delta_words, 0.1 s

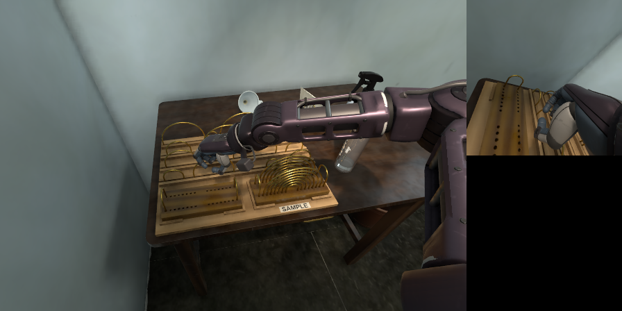R -57 401 342, -18 98 -3, -89 -15 42, 4, tips 14 27 90, 15 51 91, 6 37 63, -8 34 55, -18 33 50. Base. Head -12 46. Camera 1245, 0 72 70, 100 0 0

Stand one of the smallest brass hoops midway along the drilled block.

R right 30 away 14 tipnear 1 cw 9 open 1t500499500i500499500m499501499r500500499l500500500 B500500500 E500500
